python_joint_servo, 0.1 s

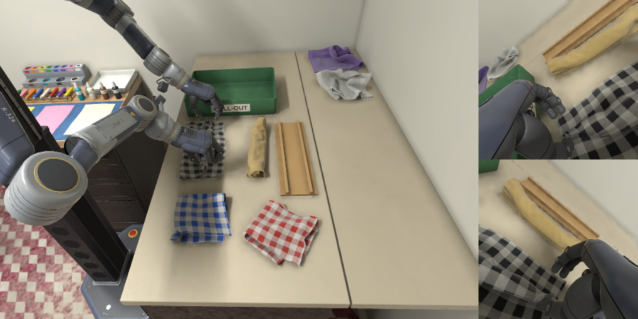R joints 32 48 -115 94 0 -65 91, 441 -17 48, 9 6 -99, 99 10 10, 38, tips 15 20 124, 24 73 125, 6 74 125, -10 40 66, -22 39 59. L joints 80 50 -130 105 -3 -47 72, 426 194 48, 10 -5 -99, -99 0 -10, 38, tips 15 -20 124, 24 -73 125, 6 -73 125, -10 -40 66, -21 -39 60. Torso joints 807. Base. Camera 602 -631 641, -8 71 -70, 100 4 -7
right.servo_j([0.552, 0.843, -2.013, 1.648, -0.006, -1.141, 1.581])
right.gripper.move(0.038)
right.move_thumb(0.015, 0.020, 0.124)
right.move_index(0.024, 0.073, 0.125)
right.move_middle(0.006, 0.074, 0.125)
right.move_ring(-0.010, 0.040, 0.066)
right.move_little(-0.022, 0.039, 0.059)
left.servo_j([1.395, 0.866, -2.261, 1.831, -0.060, -0.824, 1.251])
left.gripper.move(0.038)
left.move_thumb(0.015, -0.020, 0.124)
left.move_index(0.024, -0.073, 0.125)
left.move_middle(0.006, -0.073, 0.125)
left.move_ring(-0.010, -0.040, 0.066)
left.move_little(-0.021, -0.039, 0.060)
torso.move(0.807)
base.move(0.000, 0.000, 0.000)

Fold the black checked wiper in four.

right.servo_j([0.543, 0.865, -1.982, 1.655, 0.058, -1.147, 1.545])
right.move_index(0.024, 0.074, 0.125)
right.move_ring(-0.010, 0.040, 0.065)
right.move_little(-0.021, 0.039, 0.060)
left.servo_j([1.358, 0.891, -2.224, 1.844, 0.013, -0.850, 1.228])
left.move_middle(0.006, -0.074, 0.125)
left.move_little(-0.021, -0.039, 0.059)
